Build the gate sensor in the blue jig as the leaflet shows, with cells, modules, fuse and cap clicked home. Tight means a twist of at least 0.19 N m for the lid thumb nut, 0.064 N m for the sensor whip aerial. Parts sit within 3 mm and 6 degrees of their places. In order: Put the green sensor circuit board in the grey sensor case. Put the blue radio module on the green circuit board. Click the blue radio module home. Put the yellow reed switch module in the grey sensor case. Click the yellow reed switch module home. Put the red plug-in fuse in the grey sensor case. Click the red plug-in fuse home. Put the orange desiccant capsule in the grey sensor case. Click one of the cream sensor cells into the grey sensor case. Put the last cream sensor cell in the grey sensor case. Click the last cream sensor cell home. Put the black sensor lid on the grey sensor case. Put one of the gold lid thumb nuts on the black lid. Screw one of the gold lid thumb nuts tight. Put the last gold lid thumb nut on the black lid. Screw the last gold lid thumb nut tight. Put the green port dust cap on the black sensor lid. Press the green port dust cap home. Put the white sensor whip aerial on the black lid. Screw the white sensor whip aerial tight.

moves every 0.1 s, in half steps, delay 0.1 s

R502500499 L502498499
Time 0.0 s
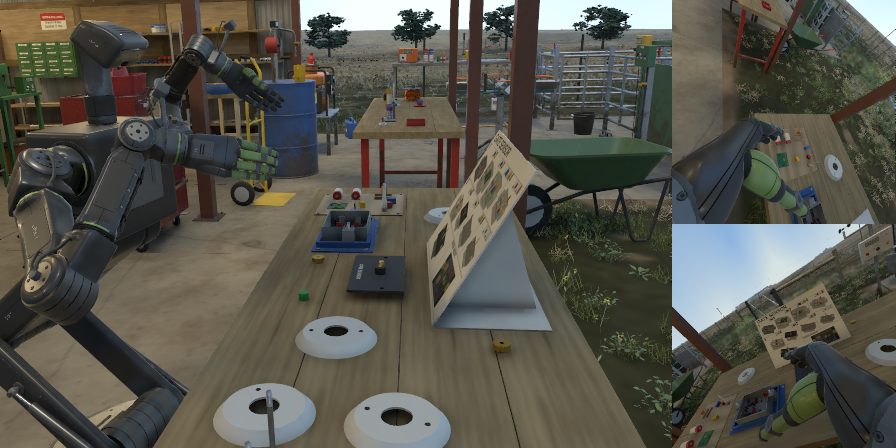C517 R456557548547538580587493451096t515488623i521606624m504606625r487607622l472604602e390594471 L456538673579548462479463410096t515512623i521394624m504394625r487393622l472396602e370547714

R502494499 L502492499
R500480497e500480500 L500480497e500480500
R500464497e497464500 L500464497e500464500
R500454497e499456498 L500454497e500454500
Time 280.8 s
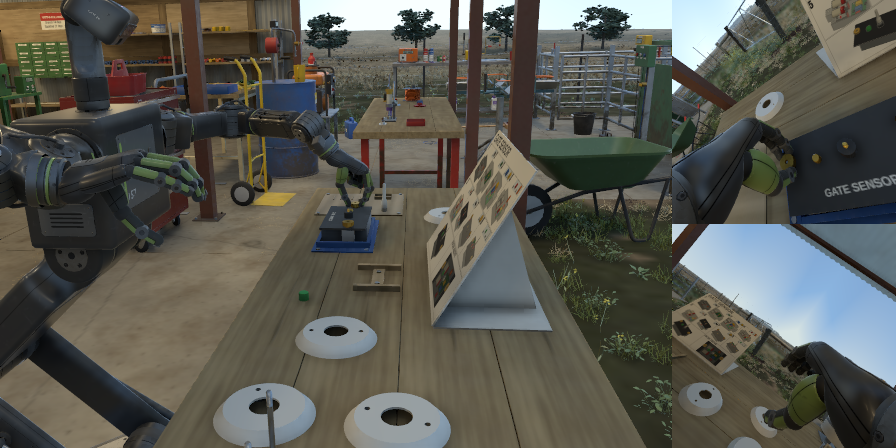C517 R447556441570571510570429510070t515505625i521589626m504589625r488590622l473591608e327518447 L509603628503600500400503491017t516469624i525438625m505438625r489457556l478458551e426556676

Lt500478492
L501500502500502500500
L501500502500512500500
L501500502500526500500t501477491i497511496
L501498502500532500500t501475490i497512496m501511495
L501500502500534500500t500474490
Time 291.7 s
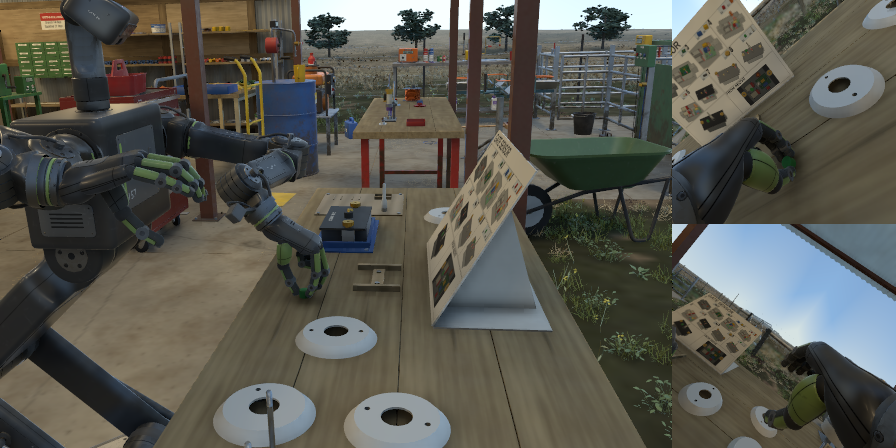C517 R447556441570571510570430510070t515505625i521589626m504589625r488590622l473591608e327518447 L484612514505600499401505512011t515467624i525442626m506441625r490459561l479460555e471565592

L502414506502500499500t501489497l500500498
L505410524r500499497l500499498
L510422545l500499498e509440540
L518454573t502488497m500505498r500499498l500499498e507446571
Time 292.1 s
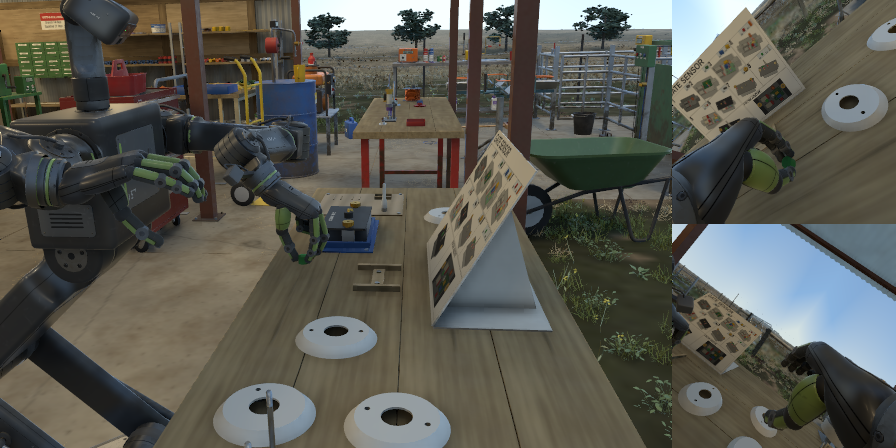C517 R447556440570571510570429510070t515505625i521589626m504589625r488590622l473591608e327518447 L485596517505600500401505512011t515468624i524442626m506441625r490459558l478459553e472558593

L522482595e502470595
L525498606t502487496i498508497r500499499l500499499
L525500606r500499499
L525498606
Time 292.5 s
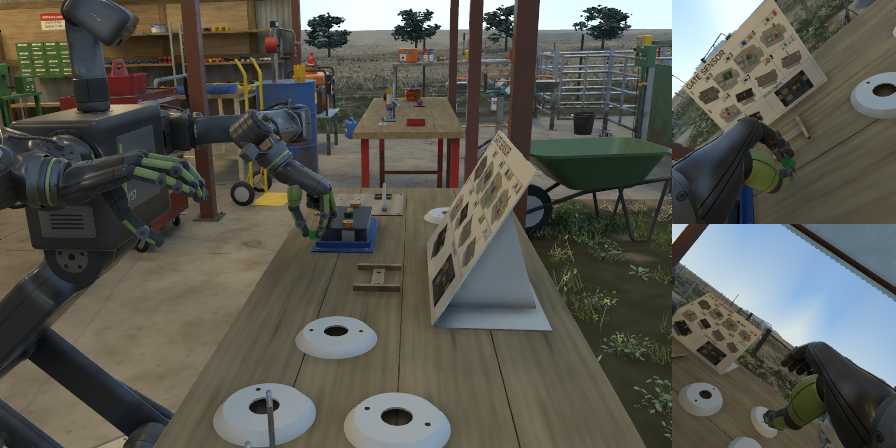C517 R447556441570571510570429510070t515505625i521589626m504589625r488590622l473591608e327519447 L489592537505600499401505512011t515467624i524442626m506441625r490458556l478458551e473551613

L523500604
L525500606e462500604
L525498606501500502500e455500602
L525498606e446508599
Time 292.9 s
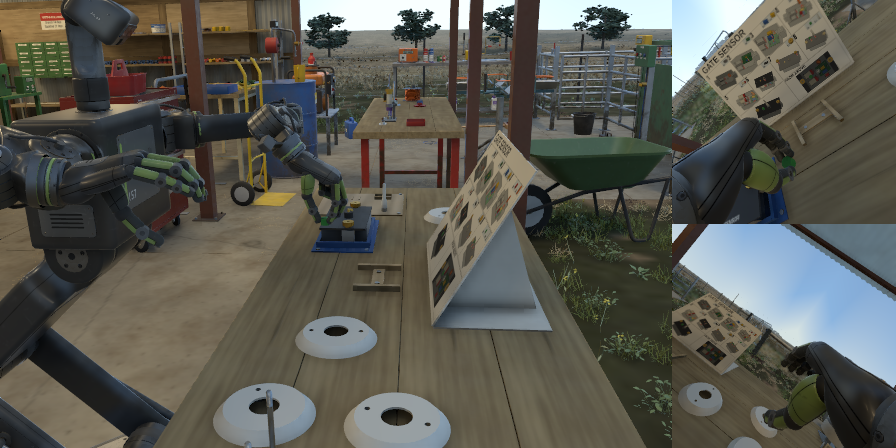C517 R447556441570571510570429510070t515505625i521589626m504589625r488590622l473591608e327518447 L494592559505600499401505512011t515467624i524442626m506441625r490457556l478458551e466552636

L525502606e439512593
L523500604
L523500604
L525498603
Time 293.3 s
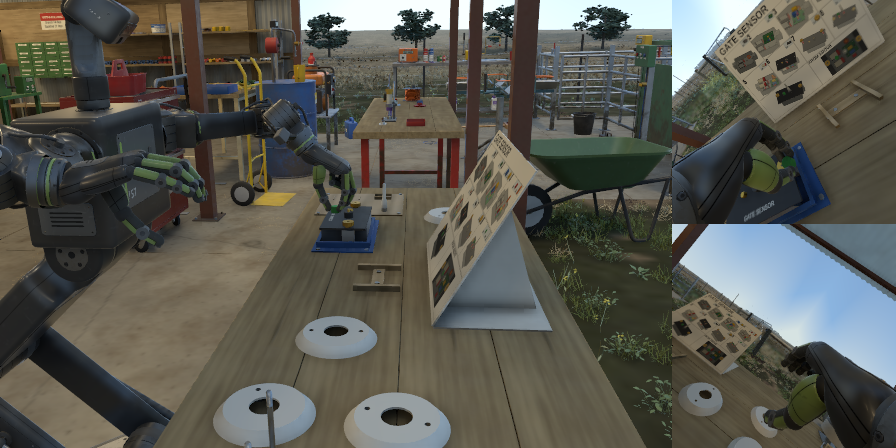C517 R447556441570571510570429510070t515505625i521589626m504589625r488590622l473591608e327518446 L499592585504600499401504512011t515467624i524442626m506441625r490457556l478458551e449554660

L526500604
L526500604
L524502601501500502500
L521506591
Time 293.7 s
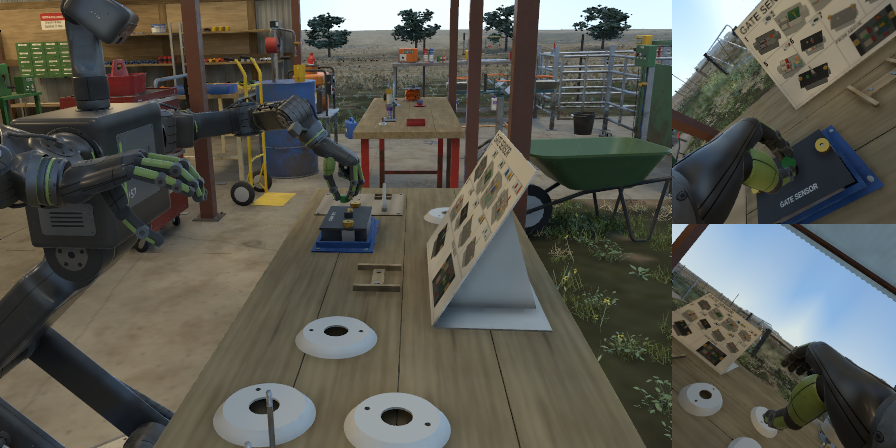C517 R447556441570571510570429510070t515505625i521589626m504589625r488590622l473591608e327518446 L503592605504600499401504512011t515467624i524442626m506441625r490457556l478458551e437554670

L517512574
L512510543
L505504514
hold
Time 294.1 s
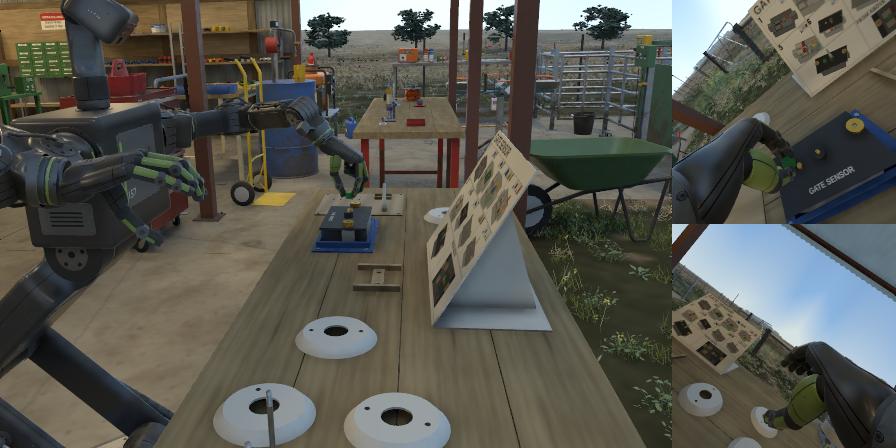C517 R447556441570571510570429510070t515505625i521589626m504589625r488590622l473591608e327518446 L506594618503600499401503512011t515467624i524442626m506441625r490457556l478458551e428554675

hold
Lt500487496
hold
hold
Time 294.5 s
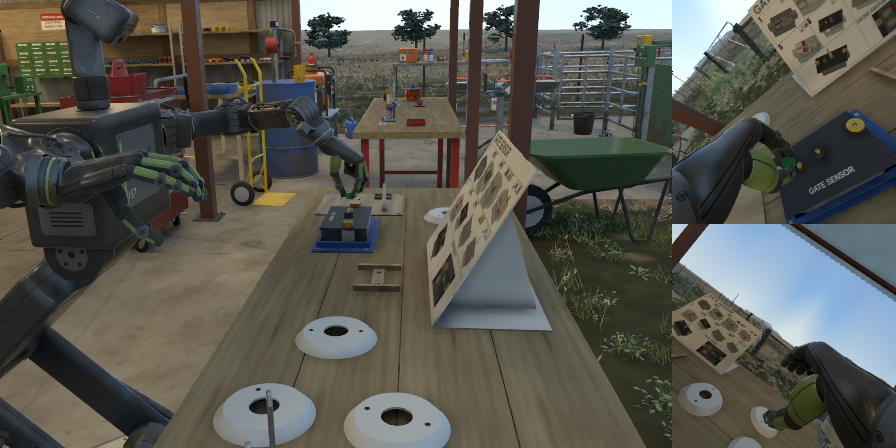C517 R447556441570571510570429510070t515505625i521589626m504589625r488590622l473591608e327518446 L506594618503600499401503512011t514467624i524442626m506440625r490457556l478458551e428554676

hold
hold
L503500498
hold
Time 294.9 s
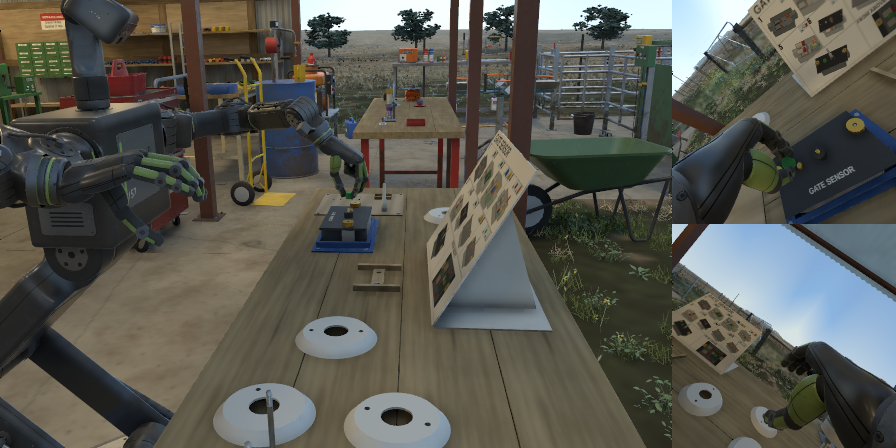C517 R447556441570571510570429510070t515505625i521589626m504589625r488590622l473591608e327518446 L506594618503600499401503512011t514467624i524442626m506440625r490457556l478458551e428554675

L502500499
hold
hold
L502514499
L502528496501498502500t503487496m500506497
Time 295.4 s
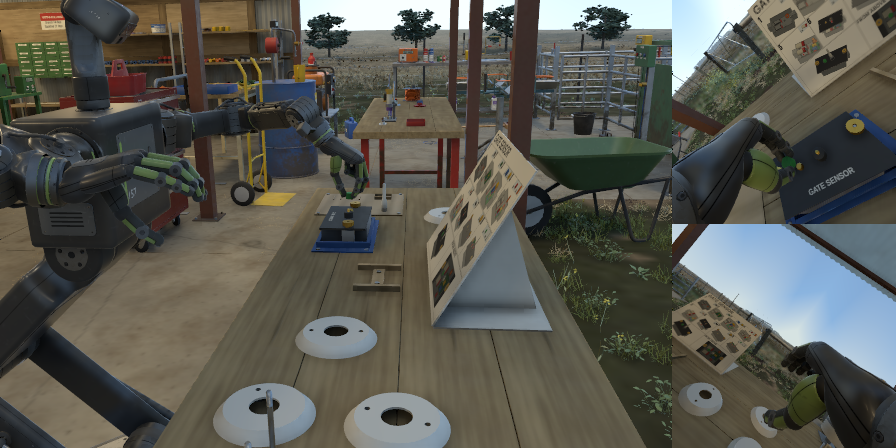C517 R447556441570571510570429510070t515505625i521589626m504589625r488590622l473591608e327518446 L506594617503600499401503512011t514467624i524442626m506440625r490457556l478458551e428555675

L502532496
L503524498
L503518498
L502512499
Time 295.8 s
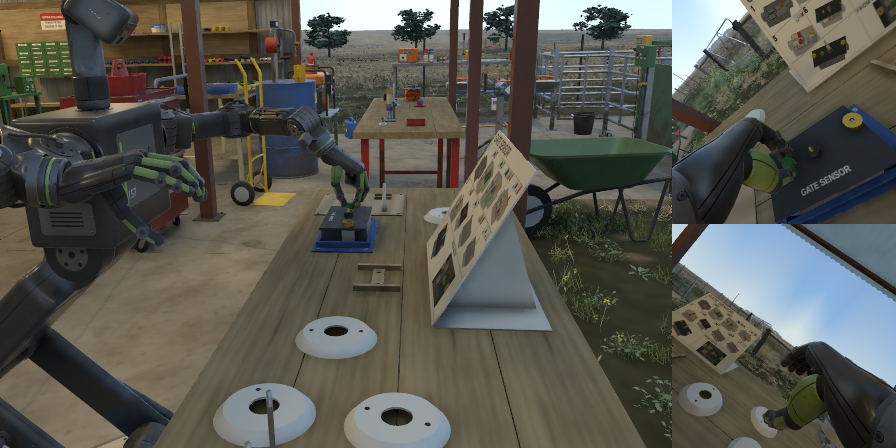C517 R447556441570571510570429510070t515505625i521589626m504589625r488590622l473591608e327518446 L506601617503600500401503511011t515467624i524442626m506441625r490457556l478458551e429556675

hold
L500502500
hold
hold
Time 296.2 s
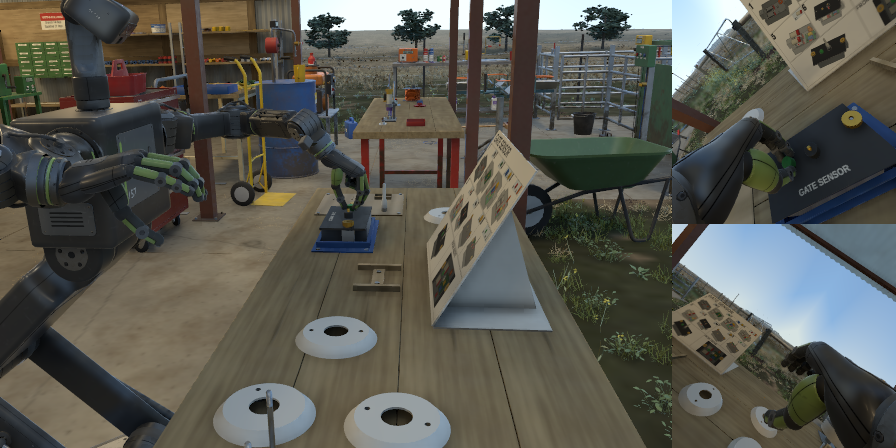C517 R447556441570571510570429510070t515505625i521589626m504589625r488590622l473591608e327518446 L506602617503600500401503511011t515467624i524442626m506441624r490457556l478458551e429556675

hold
L502504499
L502508499
Lt500487496m500505498
hold
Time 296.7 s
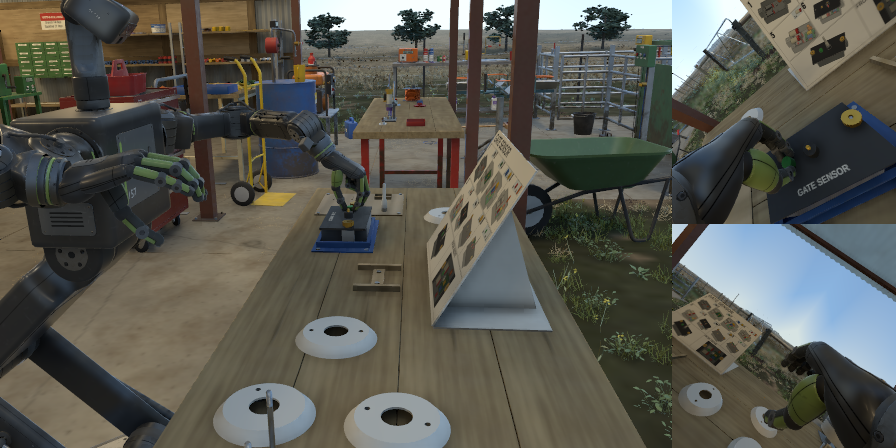C517 R447556441570571510570429510070t515505625i521589626m504589625r488590622l473591608e327518446 L506603617503600500401503511011t515467624i524442626m506441624r490457556l478458551e429557675

hold
Lt501493498i499504499m500502499
Lt501500500i500499500m500501500
Lt501502500i500498500m500498500
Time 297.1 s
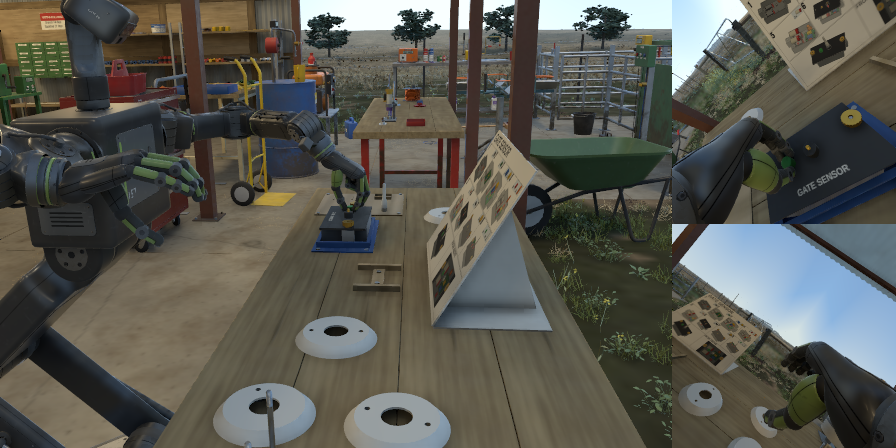C517 R447556441570571510570429510070t515505625i521589626m504589625r488590622l473591608e327518446 L506603617503600500401503511012t514468624i524442626m506440625r490457556l478458551e429557675

Lt501504500i500496500m500496500
Lt501506500i500491500m500493500r500501502l500501501
Lm500493500r500503503l501502505
Lt500501500i500496499m500497500r500502506l500501503
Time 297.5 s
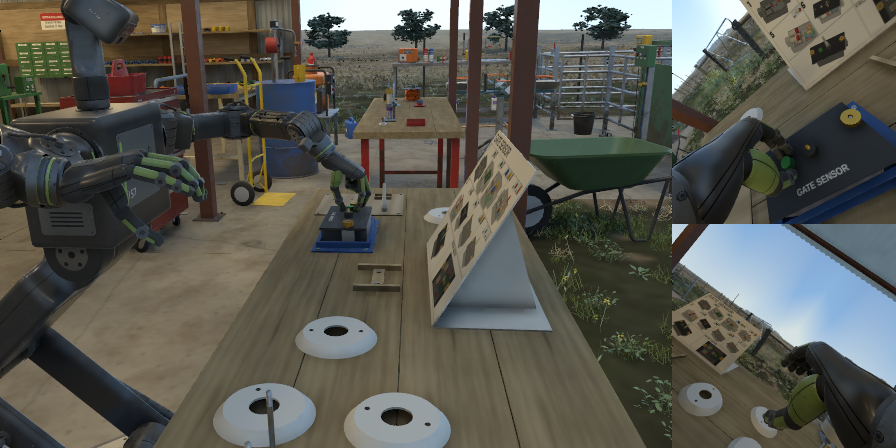C517 R447556441570571510570429510070t515505625i521589626m504589625r488590622l473591608e327518446 L506603617503600500401503511023t515473624i524436626m506435625r490458557l478459552e429557675

Lr500501504l501501505
Li500501500l501501504
Lr500500502
Lr500500502l500501502
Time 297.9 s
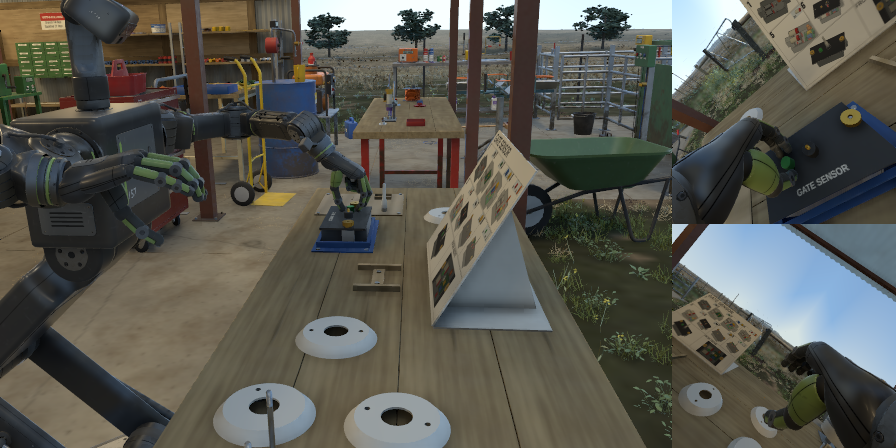C517 R447556441570571510570429510070t515505625i521589626m504589625r488590622l473591608e327518446 L506603617503600500401503511024t515473624i524434626m506433625r490460562l479461558e429557675

Lr500500502l500500502
Lr500500502
L500494500r500500502
L500486500r500500502
L501480502
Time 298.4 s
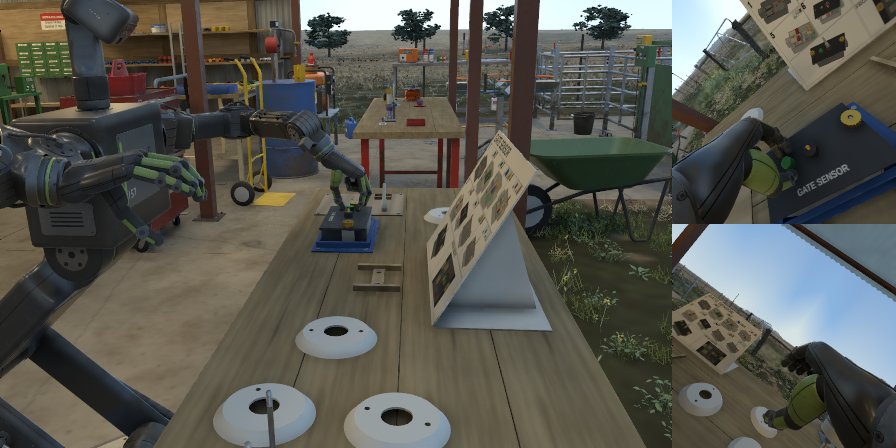C517 R447556441570571510570429510070t515505625i521589626m504589625r488590622l473591608e327518446 L506601617503600500401503511024t515473624i524434626m506433625r490460565l479461560e429556675

L501480502
L503484500
L502490499
hold
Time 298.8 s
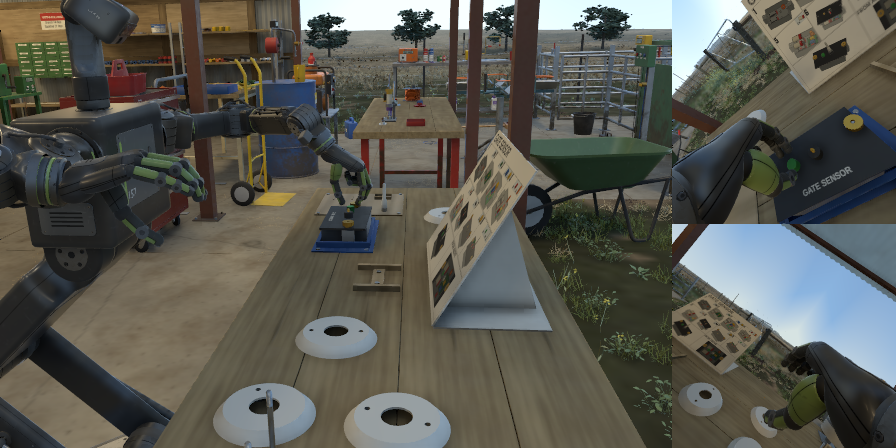C517 R447556441570571510570429510070t515505625i521589626m504589625r488590622l473591608e327518446 L506598617503600500401503511024t515473624i524434626m506433625r490460566l479461560e429556675

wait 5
Lt500495500i500506500m500504501
hold
L501502502t500495500i500506500m500504500
Lt500495500i500506500m500506500
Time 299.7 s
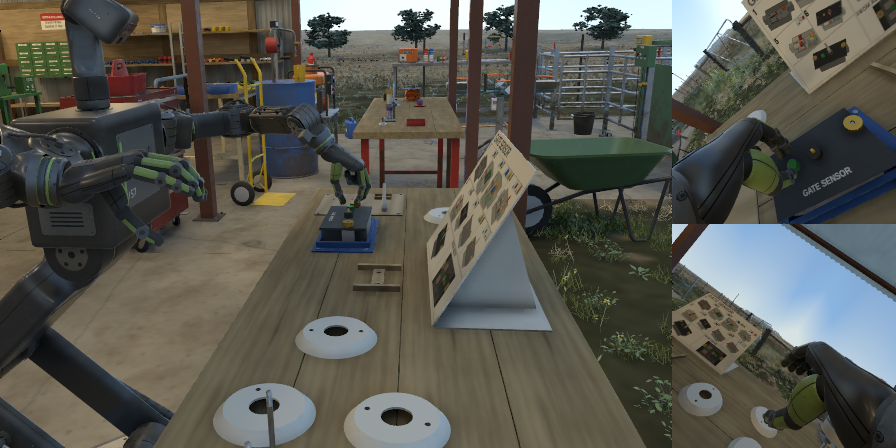C517 R447556441570571510570429510070t515505625i521589626m504589625r488590622l473591608e327518446 L506598617503600500401503511018t515470624i524438626m506436626r490460566l479461560e429556675

Lt500496500i500506500m500506500
L502500499499500498500t500496500i500507500m500505500
Lt500495500i500507500m500506500
L501500502m500506500
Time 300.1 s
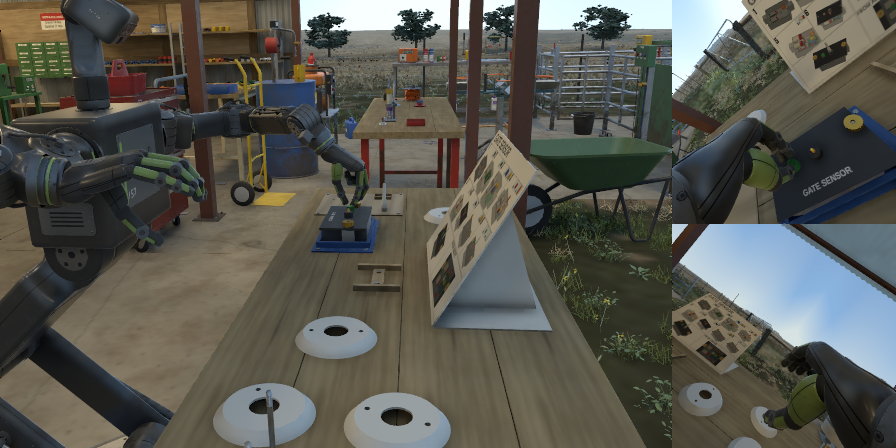C517 R447556441570571510570429510070t515505625i521589626m504589625r488590622l473591608e327518446 L506599617503600499401503511005t515464624i524446626m506443626r490460566l479461560e429556675

L501502502t500495500m500506500
L501506502t500495500
L500510500t500496499i499502499m500502499l500500499
L500512500t500493497i499504498m500504498r500500498l500500498e500496500
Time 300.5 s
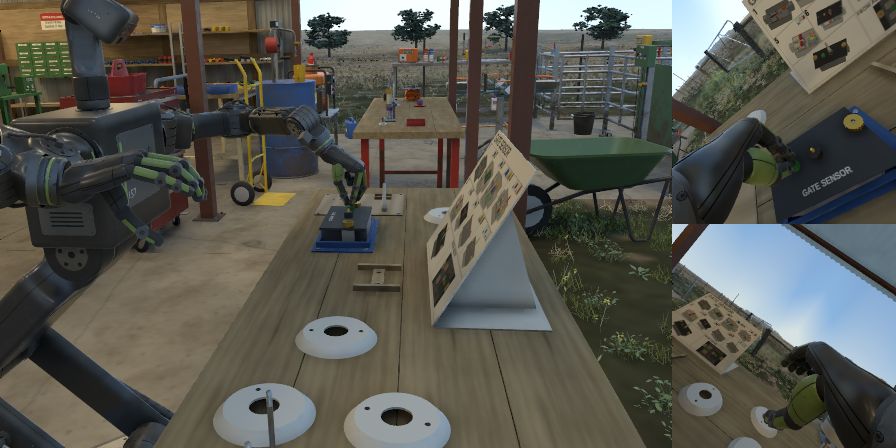C517 R447556441570571510570429510070t515505625i521589626m504589625r488590622l473591608e327518446 L506599617503600499401503511000t515460625i524449626m506449626r490460566l479461560e428556675

L498516501t500492497i498507497r500500497l500500497
L498520501
L498526501r500500497l501500497
L500530503l501499498
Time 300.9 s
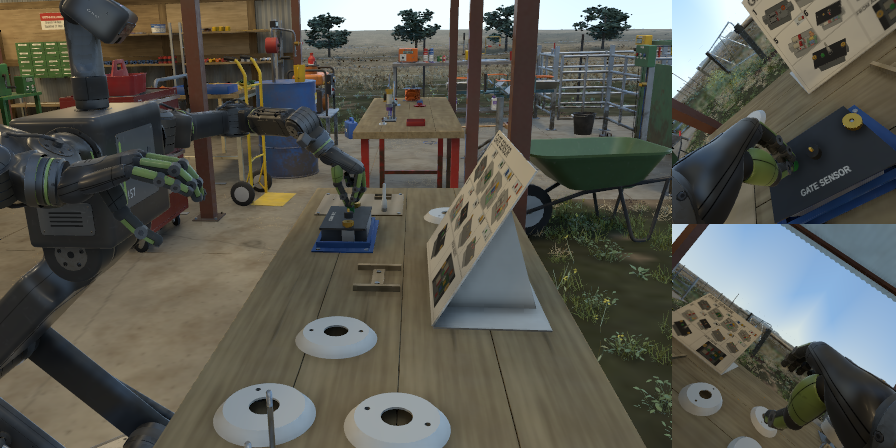C517 R446556441570571510570429510070t515505625i521589626m504589625r488590622l473591608e327518446 L506600617505600499401505511000t514460624i524451625m506452624r490460563l478461557e428556675

hold
L500528503t502490497i499506498m500501500r500499498l500499498
Lt502489496i498506498m500502500
Lt502488496i498507498r500499498l500500498
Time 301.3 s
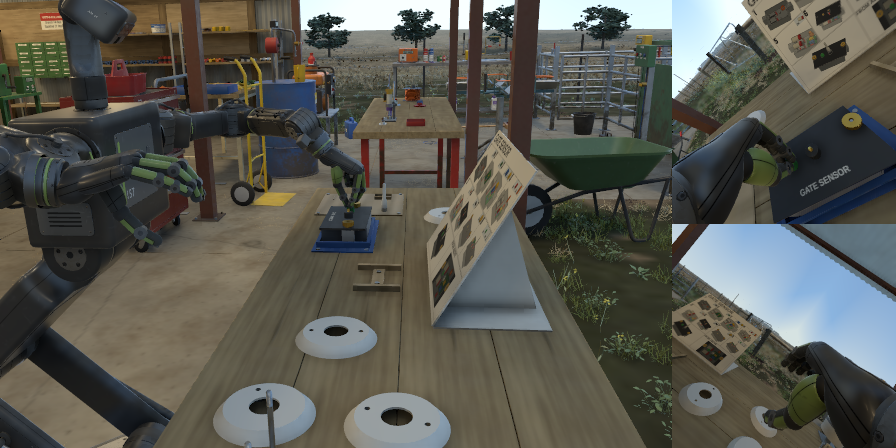C517 R446556441570571510570429510070t515505625i521589626m504589625r488590622l473591608e328518446 L506600617505600499401505511000t514460624i524452625m506452623r490460561l479460555e428556675

Lt502487495m499503499r499499498l500499498
hold
L501528504t502486496r500499498l500499498
L501530504t502486496r500499498
